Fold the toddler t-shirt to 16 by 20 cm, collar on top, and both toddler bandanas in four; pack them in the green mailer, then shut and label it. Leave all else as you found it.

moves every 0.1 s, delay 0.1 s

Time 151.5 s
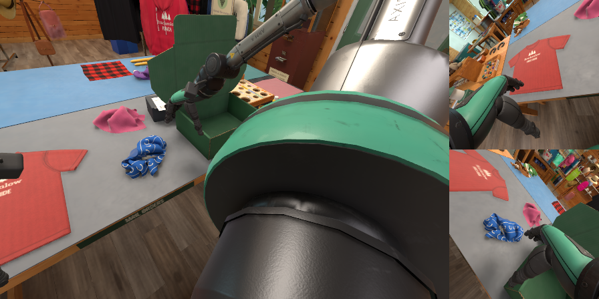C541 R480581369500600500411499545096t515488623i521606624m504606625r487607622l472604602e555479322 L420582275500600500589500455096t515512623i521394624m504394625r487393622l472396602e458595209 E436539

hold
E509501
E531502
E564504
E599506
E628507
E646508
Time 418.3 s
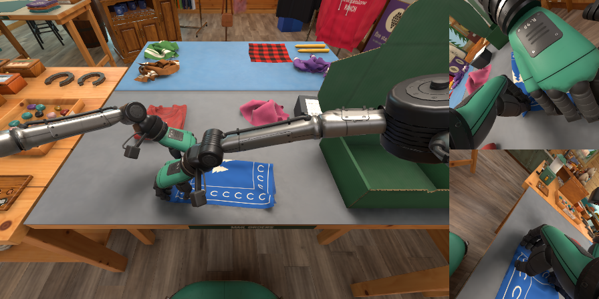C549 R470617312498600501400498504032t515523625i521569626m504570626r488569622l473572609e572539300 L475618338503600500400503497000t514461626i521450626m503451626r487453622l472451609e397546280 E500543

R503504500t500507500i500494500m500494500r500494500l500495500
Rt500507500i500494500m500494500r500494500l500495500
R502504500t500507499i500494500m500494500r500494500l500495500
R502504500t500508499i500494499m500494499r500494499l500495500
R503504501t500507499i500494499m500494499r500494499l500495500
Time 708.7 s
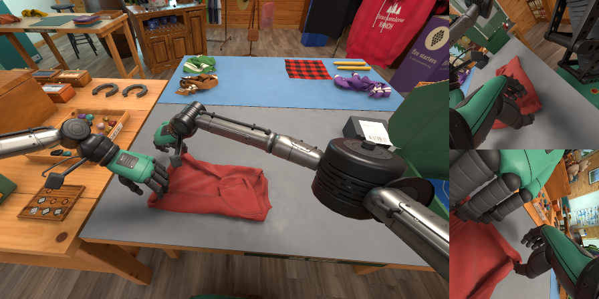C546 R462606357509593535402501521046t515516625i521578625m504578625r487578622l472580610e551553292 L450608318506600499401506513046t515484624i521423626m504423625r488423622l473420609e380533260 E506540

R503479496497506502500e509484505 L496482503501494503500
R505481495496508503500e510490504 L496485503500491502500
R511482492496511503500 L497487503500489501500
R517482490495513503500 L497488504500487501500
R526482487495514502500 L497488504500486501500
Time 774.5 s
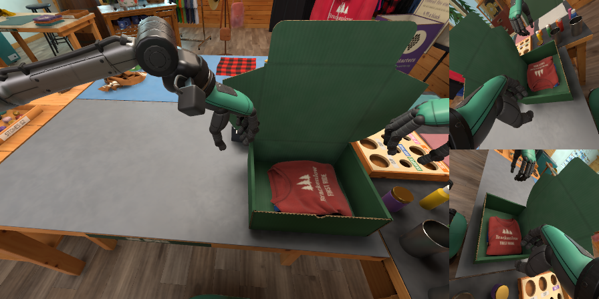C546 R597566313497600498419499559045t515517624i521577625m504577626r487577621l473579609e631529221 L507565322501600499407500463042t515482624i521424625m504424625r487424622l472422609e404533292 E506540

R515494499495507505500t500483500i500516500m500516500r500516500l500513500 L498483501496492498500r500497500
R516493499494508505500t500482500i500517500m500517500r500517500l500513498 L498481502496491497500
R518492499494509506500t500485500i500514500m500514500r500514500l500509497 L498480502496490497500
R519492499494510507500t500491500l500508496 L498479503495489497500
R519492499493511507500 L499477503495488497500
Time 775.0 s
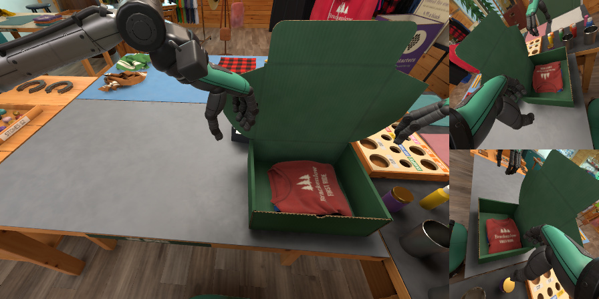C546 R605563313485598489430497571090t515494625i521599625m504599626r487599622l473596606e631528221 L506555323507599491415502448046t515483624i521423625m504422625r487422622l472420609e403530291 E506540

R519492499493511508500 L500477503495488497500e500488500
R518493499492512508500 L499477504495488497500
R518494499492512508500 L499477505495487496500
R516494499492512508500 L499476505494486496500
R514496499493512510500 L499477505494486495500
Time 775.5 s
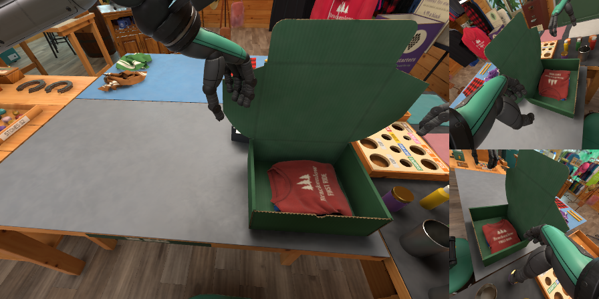C546 R613559312469593482445498583090t515494625i521599625m504599626r487599622l473596606e631528221 L506544324515598485427501431046t515483624i521423625m504422625r487422622l472420609e403524291 E506540

R513498500493513511500 L500477506495486494500
R513499500494512512500 L500478507495486493500
R512499501496512513500 L500478508496486492500
R511500502497512514500 L500479509496486491500
R510500503497512515500 L501479510496486491500
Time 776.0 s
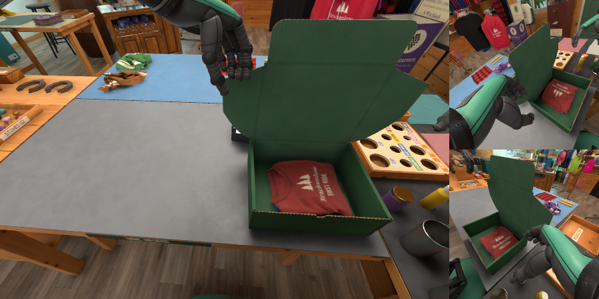C546 R618558312443581483466496594090t515494625i521599625m504599626r487599622l473596606e631528220 L507532328533593483449503414046t515483624i521423625m504422625r487422622l472420609e403522291 E506540

R510500505497512515500 L502480511496486491500
R510500506496512515500 L503480512497487491500e501491499
R510501508496512514500 L504481513497487491500e502492500
R509501509497511514500 L504482514497487491500
R507501509497511514500 L504484514496487492500
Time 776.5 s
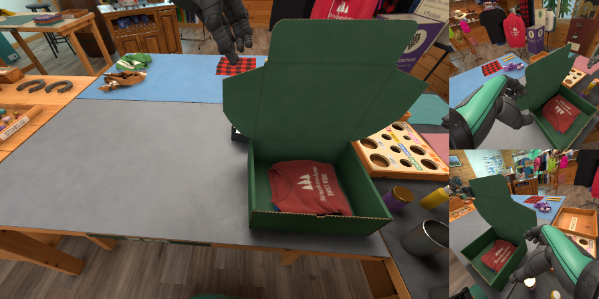C546 R622557316424565492485495599090t515494625i521599625m504599626r487599622l473596606e631529220 L509523334549586487468503405046t515483624i521423625m504422625r487422622l472420609e404518291 E506540

R506501510497511514500 L505485515497487492500
R505501510497511513500 L506486515497487492500
R504502511497510512500 L506488515497488492500
R503502512498509511500 L506489515497490493500
R502501514498507509500 L507490515498493495500
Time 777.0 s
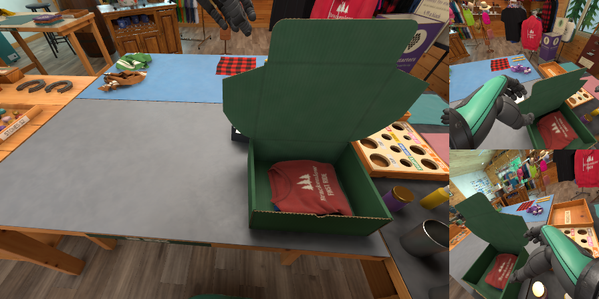C546 R624557322411546504503499600090t515494625i521599625m504599626r487599622l473596606e631530221 L513516342562578493489500401046t515483624i521423625m504422625r487422622l472420609e408517293 E506540

R502501518 L510491517
R502501522 L512493518500498499500
R501502526e498508525 L514494518
R501502526500501500500 L513495518
R501501525 L512495516
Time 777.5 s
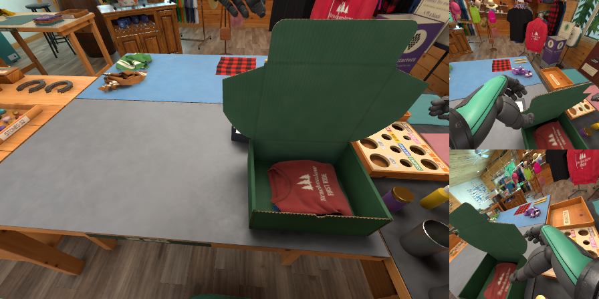C546 R625558333409542506507500600090t515494625i521599625m504599626r487599622l473597606e630534231 L519512351564577495493500400046t515483624i521423625m504422625r487422622l472420609e416515297 E506540

R501503521 L510496513
R500501513 L507497507
hold
hold
L499499499
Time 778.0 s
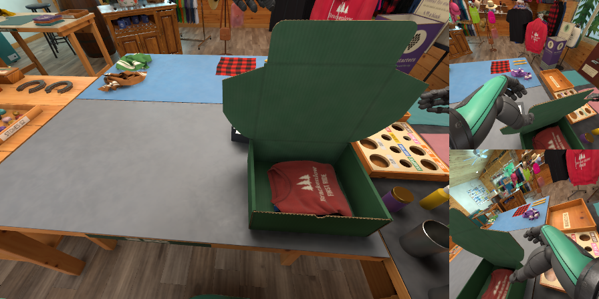C546 R625559339410542507507500600090t515494625i521599625m504599626r487599622l473597606e629536238 L522512355564577495493500400046t515483624i521423625m504422625r487422622l472420609e420514299 E506540

hold
R497500501 L502503500t500494500i500504500m500505500r500505500l500506500
R492500501 L506508500
R485499501 L511513499i500504500m500505500r500505500
R480499501 L514517499i500501500m499500500
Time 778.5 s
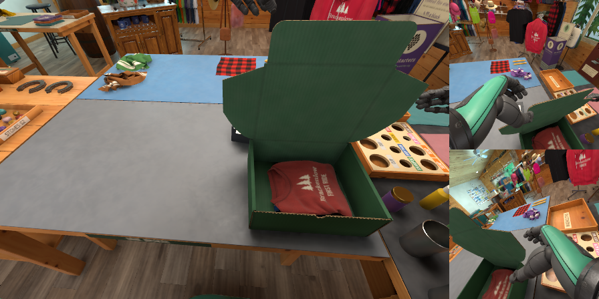C546 R622559339410542507507500600090t515494625i521599625m504599626r487599622l473597606e630536236 L524514355564577495493500400036t515478624i521427625m504427625r487427622l472426609e420515299 E506540

R477500501 L516519498t501489498i500505499m500502499
R477500501 L517519498t500499500i500501500m500501500e506504503
R479499501 L516518499t500492498i500505499m500504499e507502503
R482499501 L514516499t499506501i500499501m500500501
R487500500 L509511499
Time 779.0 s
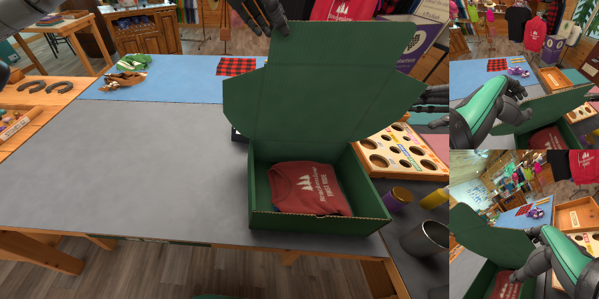C546 R611559340410542507507500600090t515494625i521599625m504599626r487599622l473597606e630535233 L532525354564577495493500400029t515474624i521430625m504429625r487428622l472426609e424517301 E506540

R494500500 L504505499
hold
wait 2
Lt500495500i500506500m500505500r500505500l500506500
hold
Lt500495500i500506500m500506500r500505500l500505500
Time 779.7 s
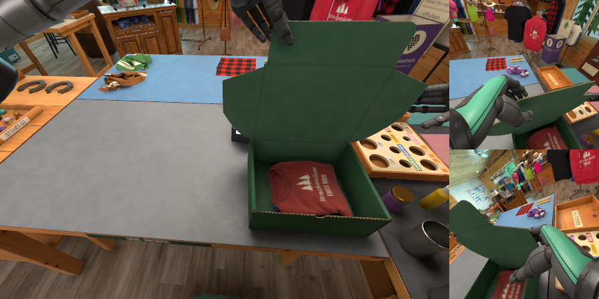C546 R610559340410542507508500600090t515494625i521599625m504599626r487599622l473597606e630535232 L533525354564577495493500400029t515475624i521431626m504431626r487431622l472429609e425518302 E506540

Lt500496500i500506500m500506500r500505500l500505500
Lt500496500i500506500m500506500r500505500
Lt500496500i500506500m500506500r500505500l500505500
Lt500496500i500506500m500506500r500505500l500504500
Lt500496500i500506500m500506500r500505500l500504500
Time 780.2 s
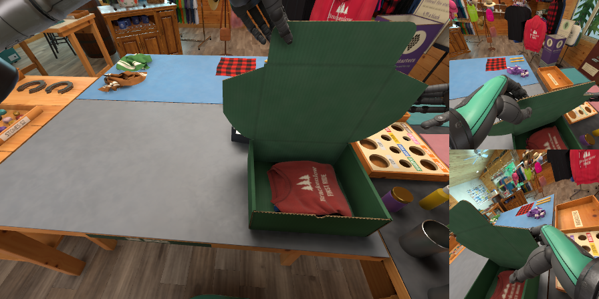C546 R610559340410542507508500600090t515494625i521599625m504599626r487599622l473597606e630535232 L533525354564577495493500400012t515468624i521442626m504441626r487439622l472437609e425518302 E506540

Lt500496500i500506500m500506500r500505500l500504500
Lt500496500i500506499m500506499r500505500l500504500
Lt500495500r500505500l500504500
Lt500495500r500505500l500504500
Lt500495498i500503499r500507500l500507500
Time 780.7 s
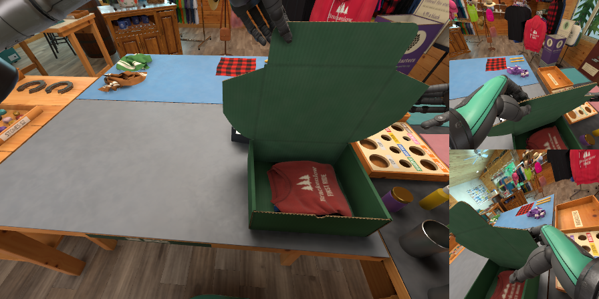C546 R610559340410542507508500600090t515494625i521599625m504599626r487599622l473597606e630535232 L533525354564577495493500400001t515464625i521448625m504448625r487446622l472443609e425518302 E506540

Lt502484493i499509496m500505497r500506500l500508500
Lt503473487i499515493m501508496r501505498
Lt504470486i499515493m501508496r502506497
Lr502506497
Lr501505498
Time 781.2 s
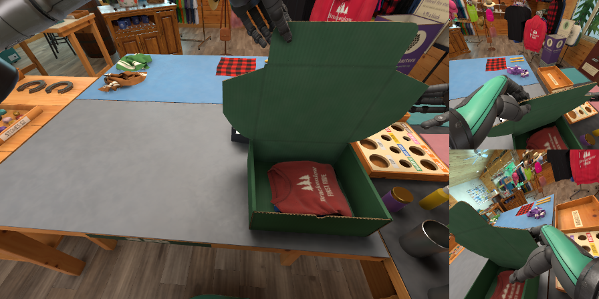C546 R610559340410542507508500600090t515494625i521599625m504599626r487599622l473597606e630535232 L533525354564577495493500400000t516462624i522450625m505449625r488450622l472451609e425518302 E506540

Li498515493
Li499516493
hold
hold
hold
hold
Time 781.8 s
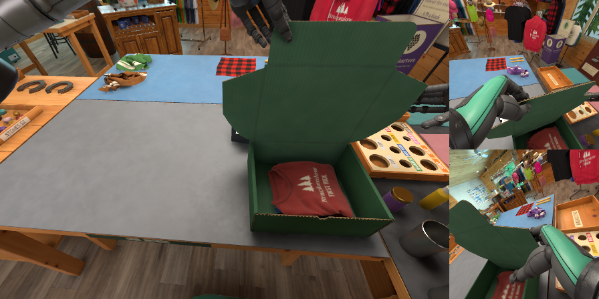C546 R610559340410542507508500600090t515494625i521599625m504599626r487599622l473597606e630535232 L533525354564577495493500400000t516462624i523450625m505449625r488450622l472451609e425518302 E506540

hold
R499500496 L500500498505500500500
R499500493 L500500495509500499500r501506497
R499499490500501500500 L499500493512500499500
R499499489 L499500493514500499500
R499499489500502500500 L499501493515500499500
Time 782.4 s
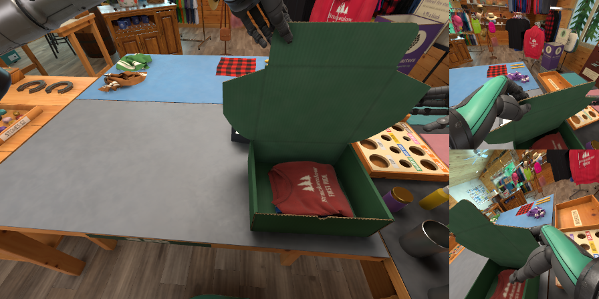C546 R610559337410542508508500600090t515494625i521599625m504599626r487599622l473597606e631534228 L533525353565576507493516401000t516462624i523449625m505450625r488451622l472451609e421519301 E506540

R498500489 L499501492516500499500
R497500490500502500500 L499502492517500499500i496518491m500506497
R497499491 L499503491517500499500e489506496
R496499491500502500500 L499504491517500499500
R496500491500502500500 L499505491517500499500t502474487r500503498
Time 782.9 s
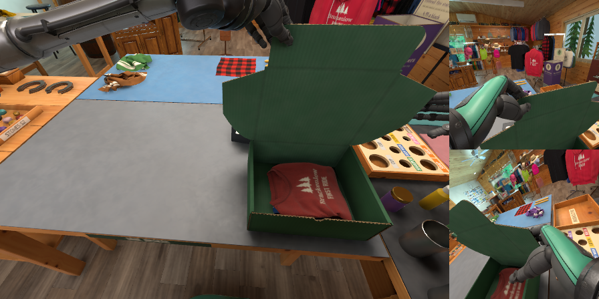C546 R608559332410542511512500599090t515494625i521600625m504599626r487599622l473597606e631531222 L532526349567568530493546412000t517460623i521447626m505450625r488452621l472451609e416522299 E506540

R495500491500502500500 L499506492516500499500
R494500491500502500500 L499508493516499499500
R493500491500502500500 L500509493517499499500t501475488i498521490
R492500491500502500500 L500511493518499499500e497518499
R492500492500502500500 L500512494519499499500e497519499
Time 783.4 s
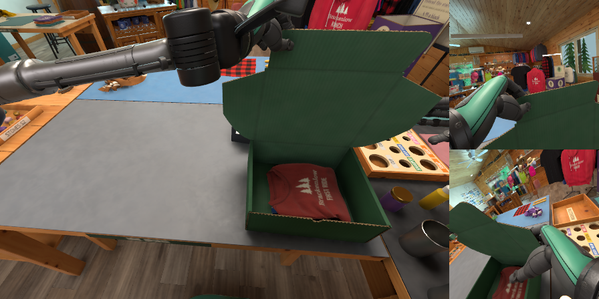C546 R606559328411542515516500599091t515494625i521600625m504600626r487599622l473597606e631528216 L532527345568554549495570429000t517460623i521446626m505450625r487453621l472451609e413530298 E506540

R491500492500502500500i500498501 L500514495519499499500
R490500493500502500500 L501515496519500499500
R490500494500502500500 L501515497517499499500t499476489
R493500497i501496501 L502513500511499500500
Rm500498500 L502510502
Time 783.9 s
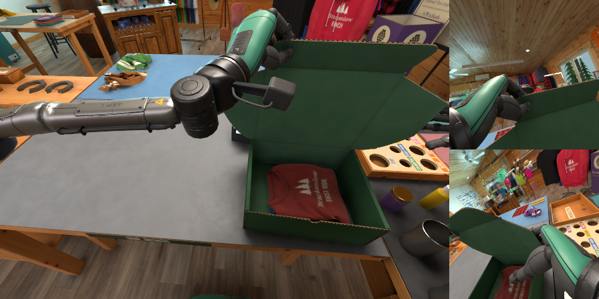C546 R602559325411542519520500598092t515494625i520602625m504601625r487599622l473597606e630526210 L532529342569538561496586450000t517459623i521446626m504449625r487451621l472451609e412539297 E506540

Ri501495501
Ri501494501m500497500
Lt499477489i498522489r502505498
hold
Ri501494501
Lt498478490m500508496
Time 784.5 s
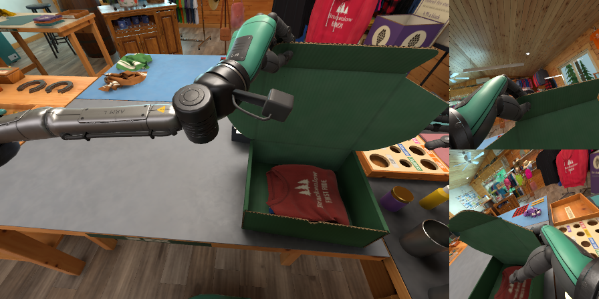C546 R602559325411542518520500598091t515494625i521600625m504599625r487599622l473598606e630526210 L531529342569538561496587451000t517459623i521446626m504449625r488451622l472451609e412539297 E506540

hold
hold
R500500503500499498500t500501500i501496501r500498500l500497501 L499505500502505500500
R502499505500499496500t500507500i500498501m500499500r500492500l500493503 L497504496505510500500
R504499508499499494500t500511500i500499500m501500500r500488500l500488503 L496506496508508499500e488507491
R505499509499499493500t500510500m500501500r500488500l499501500 L498508497509503499500e495510495
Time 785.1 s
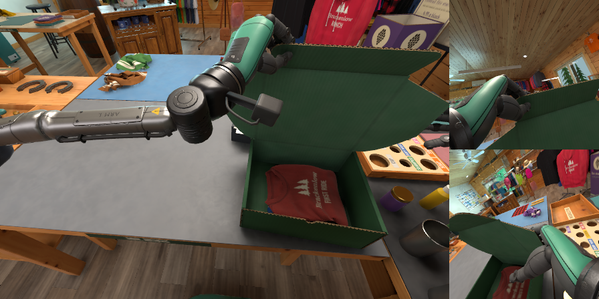C546 R603559325413545518520499598084t515498625i521597626m504598625r487594622l473592608e630526211 L531529340575535557492589455000t517459623i521446626m504450625r488452621l472451609e408541294 E506540

R507499511499499492500t500510500i500502500r500495500 L499510498510500498500
R508499512499500492500t500501500i500498500m500497500r500504500l500505499 L499511499511500498500
R507498513499500492500t500509500i500492501m500494500r500505500 L499513499513500498500t497478490i498523489r500503498
R507498512499500491500t500501500i500496500m500496500r500495500l500496501 L499514500513499498500
R507499512499499491500t500502499i500494499m500492500r500495500l500495501 L499516500514499497500
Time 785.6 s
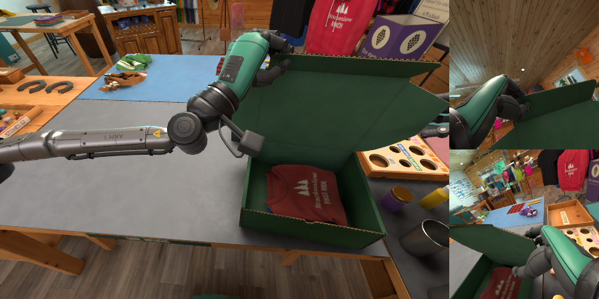C546 R607559331420558516518499598067t515511625i521592626m504594625r487589622l473592608e631528217 L530532337576518562495597477000t516459623i521446626m504449625r488452621l472451609e408549292 E506540

R507499512499499491500t500500499i500491499m500489500r500495500l500493501 L499516501514499497500e504514498
R507499512499500492500t500501500i500490500m500490500r500498500 L499517501515500497500
R506498511499500493500t500512500i500496501m500498500r500499500l500499500 L499516502515500498500
R505499509499500494500t500501500i500498500m500499500r500499500l500499500 L499518503515500498500
R503499507499500495500t500505500i500496500m500497500 L499517503514499497500
